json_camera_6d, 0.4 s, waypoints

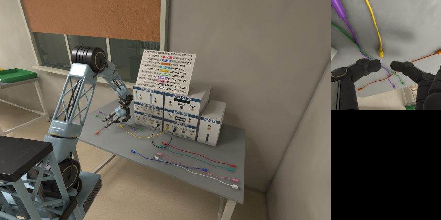R -371 99 1361, -31 71 63, -83 13 -55, 18, tips 0 -22 157, 30 125 157, 0 20 160, -30 124 157. Base. Camera 774, 4 -89 -45
{"arm": {"position": [-0.371, 0.099, 1.361], "rotation": [0.467, 0.695, -0.546, -0.827, 0.127, -0.547], "gripper": 0.018, "thumb": [0.000, -0.022, 0.157], "index": [0.030, 0.125, 0.157], "middle": [0.000, 0.020, 0.160], "ring": [-0.030, 0.124, 0.157]}, "base": [0.000, 0.000, 0.000]}

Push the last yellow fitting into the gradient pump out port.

{"arm": {"position": [-0.367, 0.099, 1.372], "rotation": [0.474, 0.704, -0.529, -0.821, 0.135, -0.555], "gripper": 0.018, "thumb": [0.000, -0.022, 0.157], "index": [0.030, 0.125, 0.157], "middle": [0.000, 0.020, 0.160], "ring": [-0.030, 0.125, 0.157]}, "base": [0.000, 0.000, 0.000]}
